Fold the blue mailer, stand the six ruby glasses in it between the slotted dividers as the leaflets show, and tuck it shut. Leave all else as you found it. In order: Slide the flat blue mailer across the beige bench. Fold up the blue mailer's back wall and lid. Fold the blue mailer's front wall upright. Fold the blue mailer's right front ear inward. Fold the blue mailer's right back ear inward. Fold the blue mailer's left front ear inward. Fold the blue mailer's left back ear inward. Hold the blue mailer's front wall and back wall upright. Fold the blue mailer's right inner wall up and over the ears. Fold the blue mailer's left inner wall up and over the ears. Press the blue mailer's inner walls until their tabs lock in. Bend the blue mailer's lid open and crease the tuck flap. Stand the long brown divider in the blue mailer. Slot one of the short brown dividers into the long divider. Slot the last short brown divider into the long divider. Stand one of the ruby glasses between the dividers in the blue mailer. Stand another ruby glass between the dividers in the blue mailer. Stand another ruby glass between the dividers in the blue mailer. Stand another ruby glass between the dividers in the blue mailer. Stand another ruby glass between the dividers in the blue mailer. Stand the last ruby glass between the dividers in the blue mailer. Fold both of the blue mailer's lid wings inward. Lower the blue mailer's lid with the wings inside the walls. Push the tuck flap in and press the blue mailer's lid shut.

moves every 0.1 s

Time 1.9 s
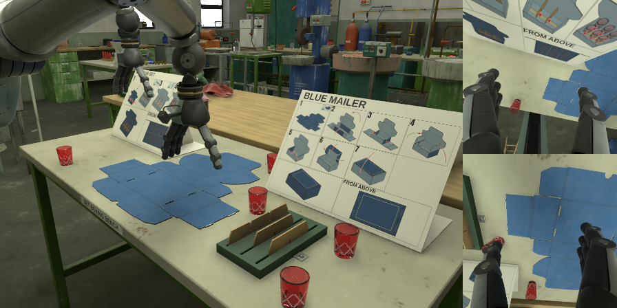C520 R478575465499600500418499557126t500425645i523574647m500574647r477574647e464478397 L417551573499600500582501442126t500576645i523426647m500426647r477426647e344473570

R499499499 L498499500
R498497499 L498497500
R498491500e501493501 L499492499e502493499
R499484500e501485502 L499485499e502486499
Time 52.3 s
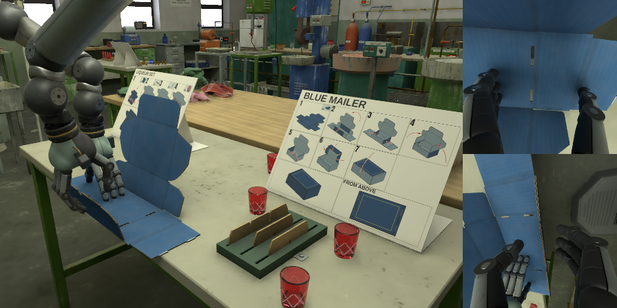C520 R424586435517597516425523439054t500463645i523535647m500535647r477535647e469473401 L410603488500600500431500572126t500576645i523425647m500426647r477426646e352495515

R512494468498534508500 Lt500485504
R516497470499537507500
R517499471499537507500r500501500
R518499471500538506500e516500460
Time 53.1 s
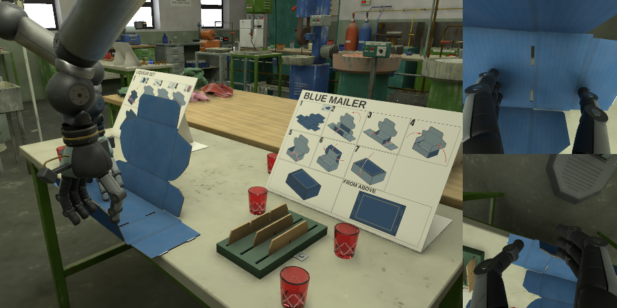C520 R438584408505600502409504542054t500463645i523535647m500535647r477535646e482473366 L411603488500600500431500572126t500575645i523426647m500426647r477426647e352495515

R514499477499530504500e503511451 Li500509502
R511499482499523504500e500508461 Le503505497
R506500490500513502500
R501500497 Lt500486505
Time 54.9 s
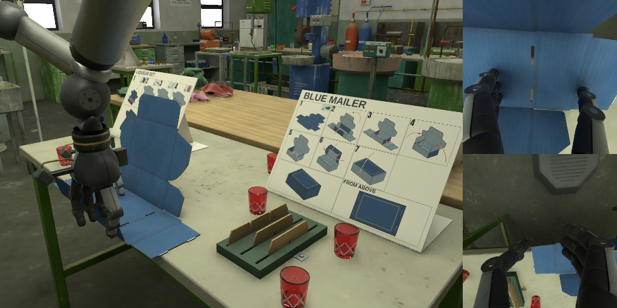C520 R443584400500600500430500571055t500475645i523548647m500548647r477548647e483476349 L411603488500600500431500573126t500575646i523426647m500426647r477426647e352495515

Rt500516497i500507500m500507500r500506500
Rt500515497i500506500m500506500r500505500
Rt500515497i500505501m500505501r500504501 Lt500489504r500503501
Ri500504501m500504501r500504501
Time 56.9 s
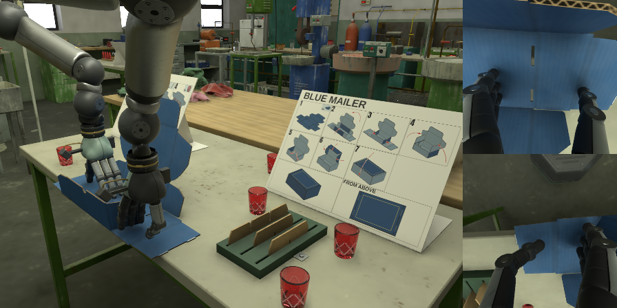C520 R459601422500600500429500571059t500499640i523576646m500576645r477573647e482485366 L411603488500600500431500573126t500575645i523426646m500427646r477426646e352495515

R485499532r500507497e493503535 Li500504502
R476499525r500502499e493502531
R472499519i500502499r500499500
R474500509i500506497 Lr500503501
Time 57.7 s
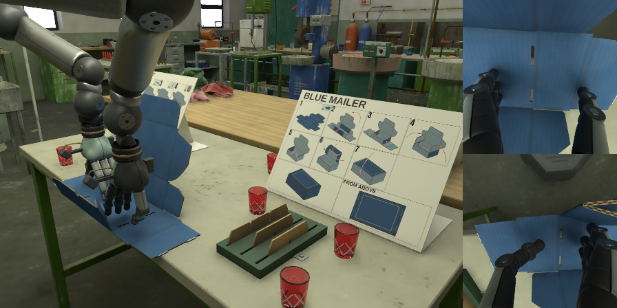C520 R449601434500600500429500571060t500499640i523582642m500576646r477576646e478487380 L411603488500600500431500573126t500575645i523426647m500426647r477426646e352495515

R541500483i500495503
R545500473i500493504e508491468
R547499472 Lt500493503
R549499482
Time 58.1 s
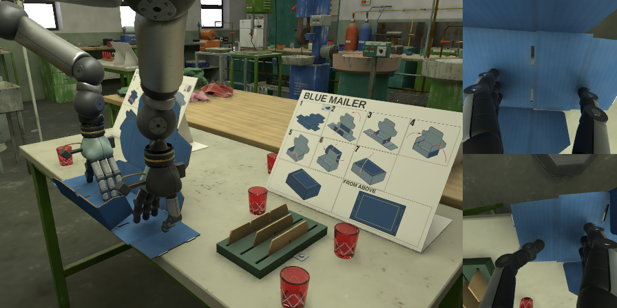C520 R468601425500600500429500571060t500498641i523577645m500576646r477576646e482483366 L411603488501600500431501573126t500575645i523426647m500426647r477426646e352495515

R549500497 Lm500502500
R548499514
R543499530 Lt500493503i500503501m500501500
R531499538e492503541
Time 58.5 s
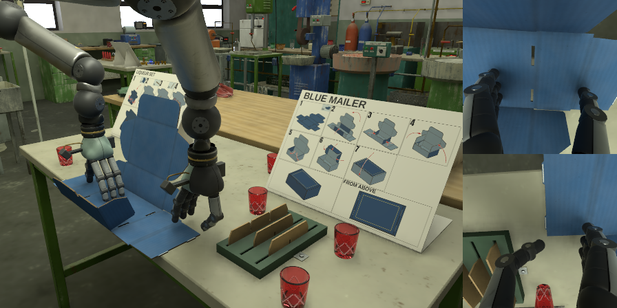C520 R489601429499600500429499571060t500499640i523576646m500576646r477576646e481484370 L411603488500600500431501573126t500576645i523426647m500426647r477426646e352495515

R515499539
R498499532
R482500519
R473500502 Lr500502502
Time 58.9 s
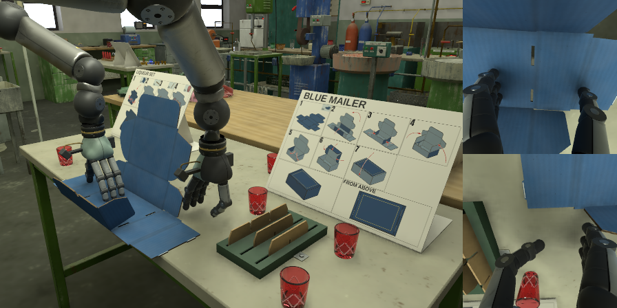C520 R490601443500600500429500571060t500499640i523576646m500576646r477576646e478485382 L411603488500600500431500573126t500575645i523426647m500426646r477426646e352495515

R470499487i500501499
R470499479i500502499
R468500477e505497483 Lr500503501
R467501481i500503499
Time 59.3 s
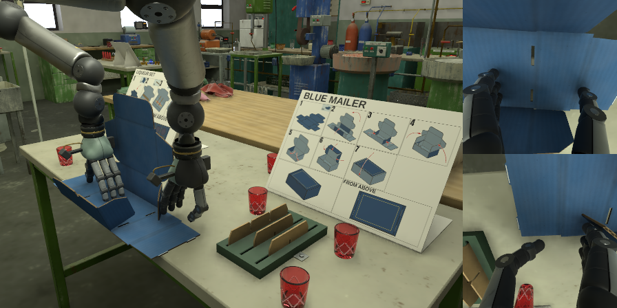C520 R477601435500600500429500571060t500499640i523576646m500576646r477576646e480484375 L411603488501600500431500573126t500575645i523426647m500426647r477426647e352495515

R465500489i500503499
R466500501i500503499
R469500515i500502499
R474500525i500499500m500501499
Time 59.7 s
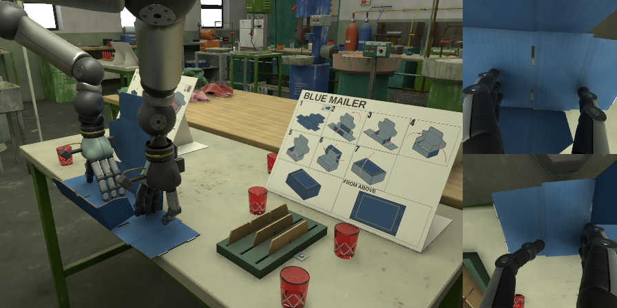C520 R463601435500600501430500571059t500499640i523578645m500576646r477575646e480486376 L411603488501600500431500573126t500576645i523426647m500426647r477426647e352494515

R480500528i500497501
R488499527i500496501r500505498 Li500503502
R498499519i500498501r500506498
R503499511i500500501r500506498 Lt500494503
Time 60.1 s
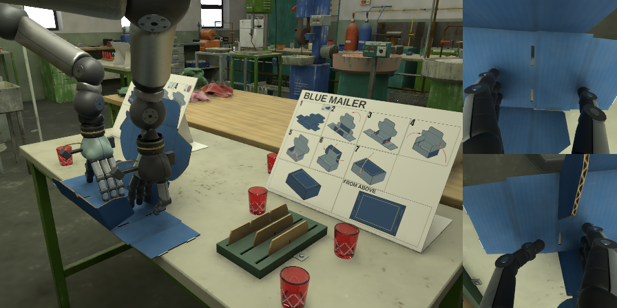C520 R457601444500600500429500571060t500499640i523575646m500576645r477575646e476487386 L411603488500600500431500573126t500575645i523426647m500426647r477426647e352494515

Ri500501500r500505498 Li500503501m500501501r500503500
Rr500502499
R500500501r500498500
Rr500495501 Li500502501
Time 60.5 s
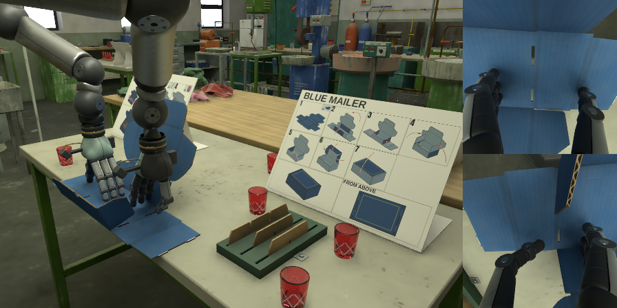C520 R458601446500600500429500571060t500499640i523576646m500576645r477580644e476487387 L411603488500600500431500573126t500576645i523426647m500426647r477427646e352494515

Rr500493502 Lr500502501
Rr500491503
R495499500r500493504e499498504 Lt500494502
R487498500499500498500e497496509 Lm500501500
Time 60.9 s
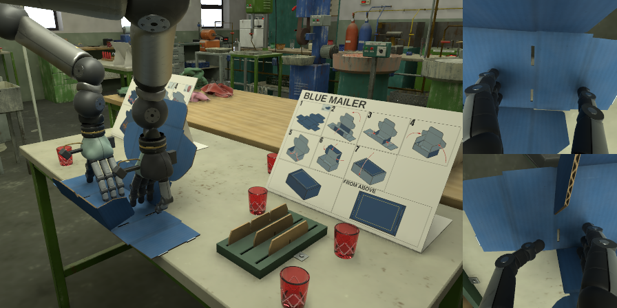C520 R457601446500600501429500571060t500499640i523576646m500576645r477571647e476487387 L411603488500600500431500573126t500575645i523426647m500426647r477426646e353495515

R477497501499500497500r500496502
R469497503500500496500r500504499 Lr500502502
R467498509500500496500r500511496
R469501516499500496500r500512495 Lt500495502
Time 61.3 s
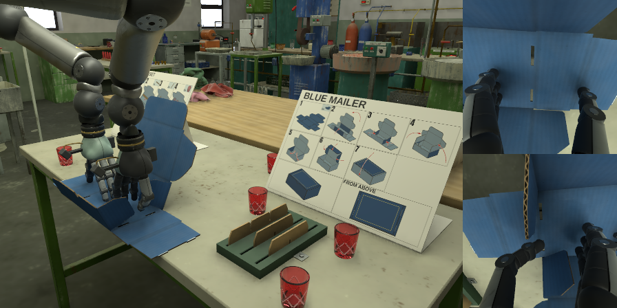C520 R446599448505600500429504571060t500499640i523576646m500576645r477573648e473487394 L411603488500600500431500573126t500575645i523426647m500426646r477426647e352495515

R476507518498500497500r500504498 Li500503500
R486513513
R494515506500500499500r500498501
R499512501r500498500
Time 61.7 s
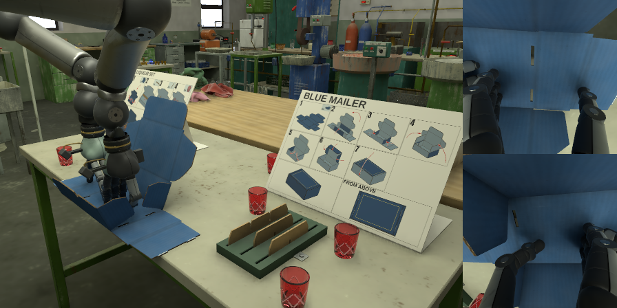C520 R439603454508600499429507570060t500499640i523577645m500576645r477578645e467491402 L411603488500600500431500573126t500575645i523426646m500426646r477426647e353495515

R500512500 Lr500503500
R499511500i500498501m500499501
Ri500496502 Lt500495502i500502501
Ri500495503m500498502 Li500502502
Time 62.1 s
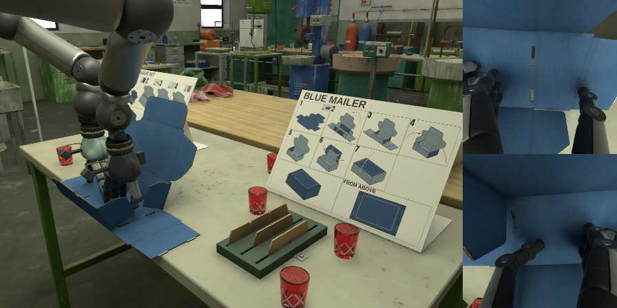C520 R439604454505600502429502570060t500499640i523577645m500577646r477576645e468492400 L411603487501600500431500573126t500576645i523427646m500426647r477427646e352495515

Ri500494503m500498502 Lr500502501
R498508499i500494503m500498501 L497508499
R498506499496502495500 L496506498i500502501
R496505497 L495505497500502501500r500502501
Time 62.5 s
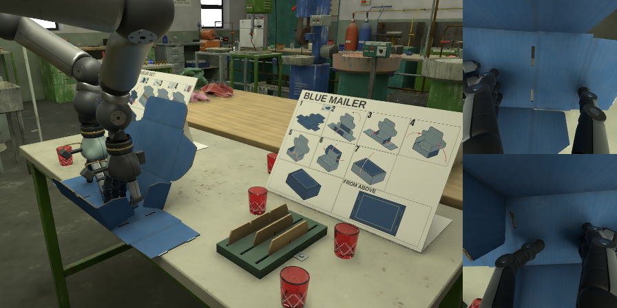C520 R439604454504600502429502571059t500499640i523575646m500575647r477576645e469492400 L411603488500600500431500573126t500576645i523426647m500426647r477426646e352495515

R494505494497503495500 L494505495500503501500
R493507492i500502499m500502498 L493505494500503500500t500495502
R494510493497501496500i500503498m500504497 Lr500501501
R495511495i500504497m500505496
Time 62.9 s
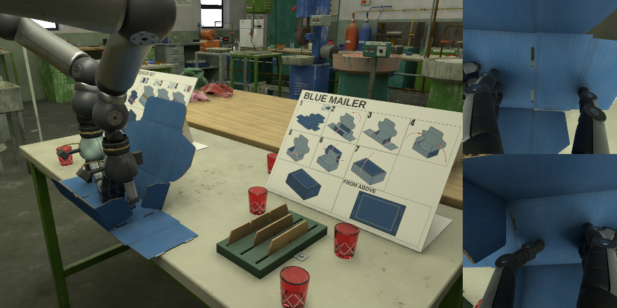C520 R438604453505600502432502573060t500499640i523576646m500576645r477576645e469492399 L410603487501600500433500574126t500576645i523426647m500426647r477427647e352495516

Ri500503498m500504497
R496510497m500502499
Ri500496503m500498502r500500501
Rm500495503r500498502
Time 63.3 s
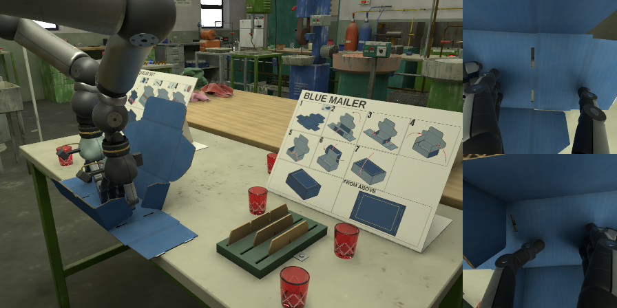C520 R437604452505600502432502573063t500499640i523579643m500579643r477577645e469493399 L410603487501600500433500574126t500576645i523426647m500426647r477427647e352495516

Rm500495503r500496502 L495498497
Ri500495503m500495503r500497502 L494485498r500500499
Ri500495503m500495503r500498501 L495467501i500501500m500499500
Ri500494503m500494503r500499500 L494451504t500502499i500499499m500499500r500499499
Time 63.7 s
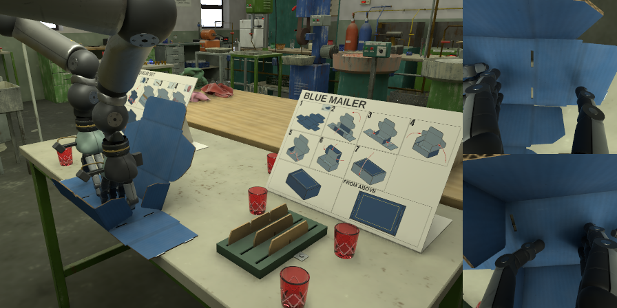C520 R437604452505600503432501573061t500499640i523578645m500577646r477575647e469493399 L408595487501600500434500575126t500571647i523428647m500426647r477428647e350491517

L484452502t500504499e486471510
Re489502517 L467464498500499501500t500504498r500499500e475475512
Ri500499501m500500499r500503499 L453479495i500499500e468476513
Ri500498501r500504498 L446493494499498500500e464484511
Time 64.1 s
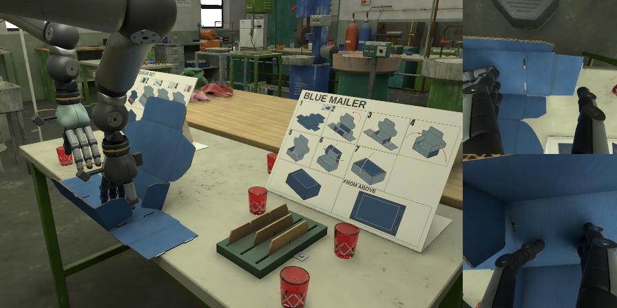C520 R437604453504600503432501573060t500499640i523577645m500576646r477575646e469492399 L395580486500600501433500574126t500575645i523426647m500425647r477426646e339479523

Ri500497501m500501499r500505498 L443500492499498501500e458496511
Ri500497501m500499500r500504498 L443501492499498501500e456504508
Ri500495501m500497501 L449502493500498501500e461503506
Ri500493502m500495502r500499500 L458502494500498500500
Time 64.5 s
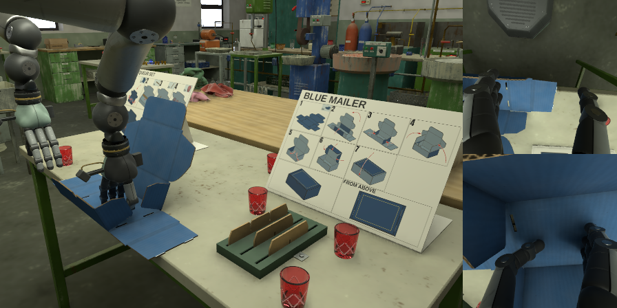C520 R437604452504600502432501573061t500499640i523578644m500577645r477579644e469492399 L371580483500600500431500572126t500575645i523426647m500426647r477426646e320479526

L474501496
L488500497
hold
Ri500495503m500500501r500498501
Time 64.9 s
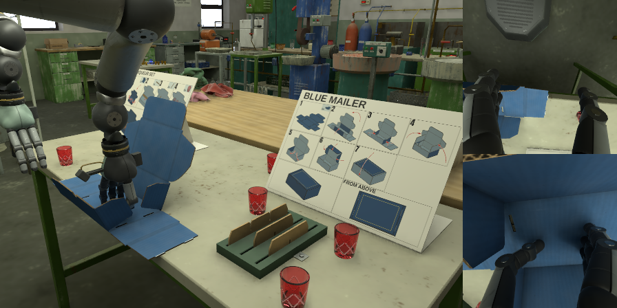C520 R437604453504600502432501573060t500499640i523577644m500576645r477578645e469492399 L364580482501600500430501571126t500575645i523426647m500426647r477426646e314479526

Rm500497502 L501500500
Rm500496503 Lt500502498i500498499m500498499r500498499
Ri500495503 Lt500489504
Ri500495503m500495503 Lt500478507
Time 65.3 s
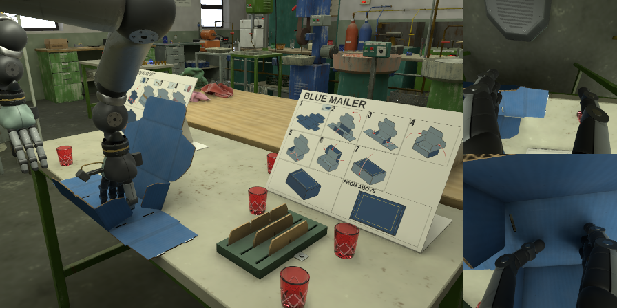C520 R437604453504600502432501573060t500499640i523577645m500577646r477577645e469492399 L365580482500600500430500571126t500575644i523425646m500424646r477425646e314479526

Ri500495503m500494502 Lt500478507
Lt500478505
Lt500478504
Lt500477502
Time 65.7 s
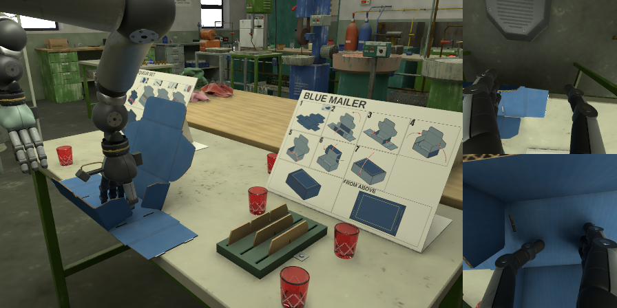C520 R437604453504600503432501573059t500499640i523577645m500576646r477576646e469492399 L365580482500600500430500571108t500550652i523424646m500424646r477424646e314479526

Ri500498501m500501499 Lt500477501
Lt500477499
Ri500497501m500501498 Lt500482498
Ri500495502m500500499 Lt500486498
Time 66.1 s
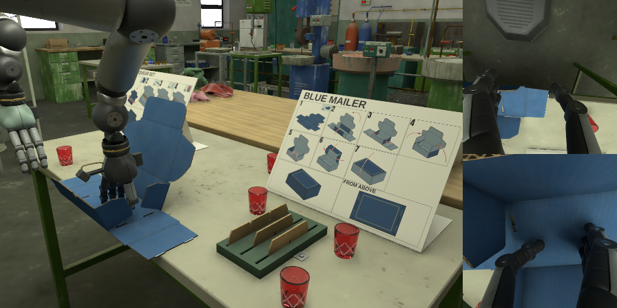C520 R437604452504600502432501573061t500499640i523578645m500577645r477576646e469492399 L365580482500600500430500571086t500528653i523424646m500424646r477424646e314479526

Ri500493503m500498501 Lt500490498
Ri500491504m500497502 Lt500492498
Lt500494498
Lt500495497
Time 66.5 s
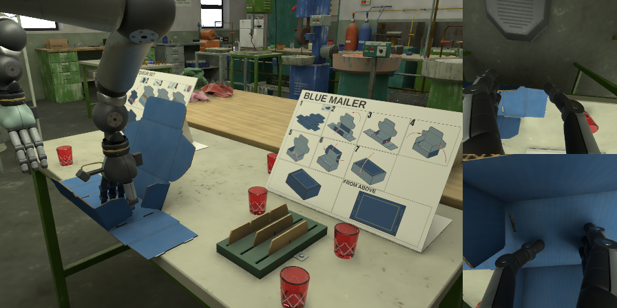C520 R437604453504600502432501573060t500499640i523578645m500577645r477576646e469492399 L365580482500600500430500572074t500515650i523424646m500424646r477424646e314479526

Ri500498501m500499501 L500500501t500496497
Ri500497502 Lt500496497
Ri500496502 Lt500495497
Ri500494504m500497502 L499500500t500494497
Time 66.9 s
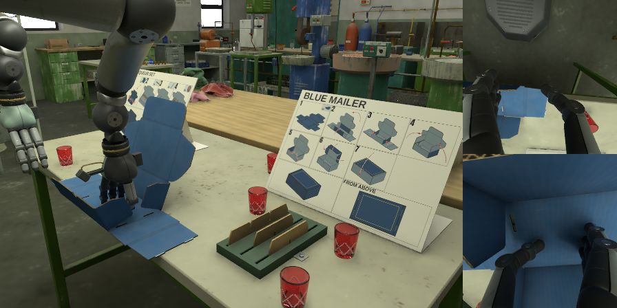C520 R437604452504600502432501573061t500499640i523578645m500577645r477576645e469492399 L365580482500600500430500571069t500510647i523424646m500424646r477424646e314479526

Ri500492504m500496502r500500501 Lt500495496
Ri500491504m500495502r500499501 L500502500t500495496
L500514501t500496496
L501528502t500495496
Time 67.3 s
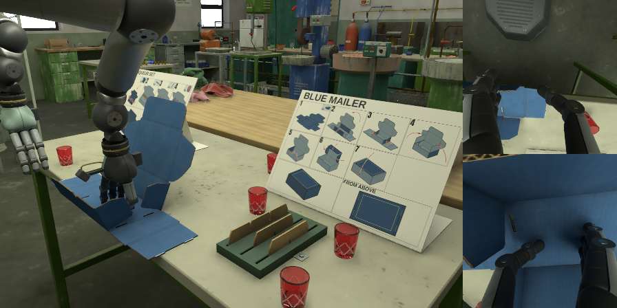C520 R437604453504600503432501573059t500499640i523577646m500576646r477576646e469492399 L365583482500600500430500571063t500504643i523424646m500424646r477424646e314481526

L504540504
L508543507e513522496
L517529515
L526510522
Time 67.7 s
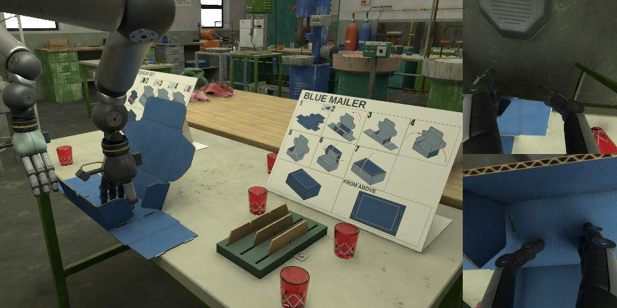C520 R437604453504600503432501573059t500499640i523577646m500575646r477576646e469492399 L369599486500600499430500572059t500501640i523424646m500424646r477424646e319489525

L530500523r500500501
L532499522r500501501
L534499516r500501501
L535500508r500499500
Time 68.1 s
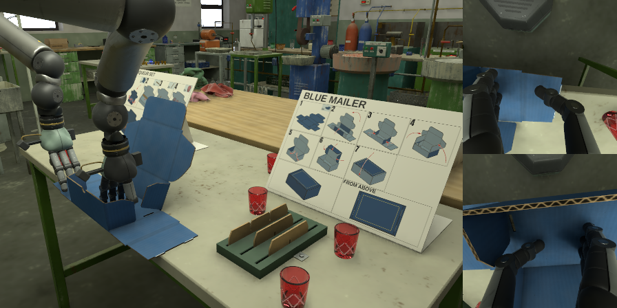C520 R437604453504600503432501573059t500499640i523577646m500575646r477576646e469492399 L383599495500600499430501572059t500501640i523424646m500424646r477426647e327489524

L533500494r500497499e534501493
L528500480r500496498
L521499473501500500500r500499499
L514499472i500495498
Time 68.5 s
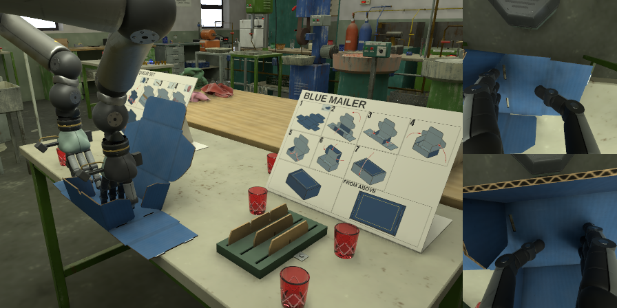C520 R437604453504600503432501573059t500499640i523577646m500576646r477576646e469492399 L395599489500600500430500572059t500501640i523427647m500424646r477423646e340490521

L505499477i500492497
L498500487i500491496
L499500505i500492496
L501500524i500496498
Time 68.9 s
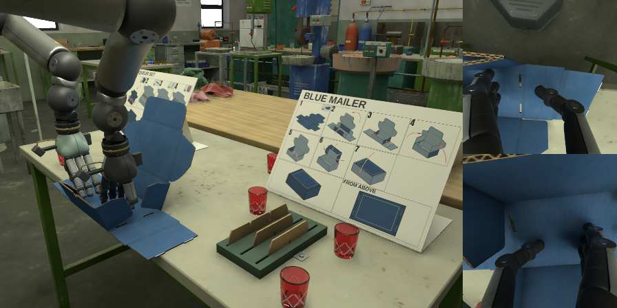C520 R437604453504600503432501573059t500499640i523577646m500576646r477576646e469492399 L397599484500600500430500572059t500501640i523419643m500424646r477424646e343491520

L490500538i500502501
L477500545i500508503e467491511
L472500549i500507503e465490510
L475499550i500504502e466491508
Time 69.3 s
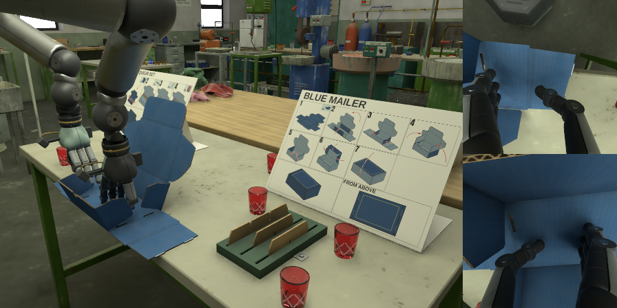C520 R437604453504600503432501573059t500499640i523577646m500576646r477576646e469492399 L389599503500600500430500571059t500501640i523423645m500424646r477424646e331488524

L488500549e481494504
L505500549e502497500
L522500546t500501501e520499497
L534500538
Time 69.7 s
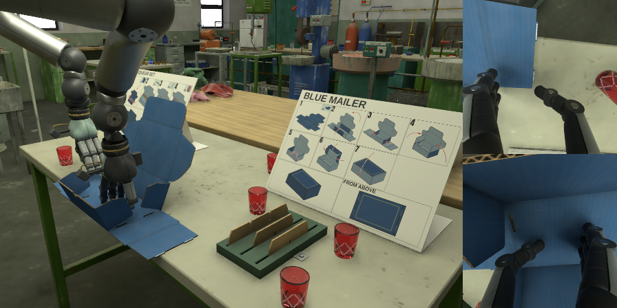C520 R437604453504600502432501573059t500499640i523577646m500576646r477576646e469492399 L390599524500600499430501571059t500500640i523424646m500424646r477424646e329486524

L539499523
L537499507501500500500
L525500489
L511499477
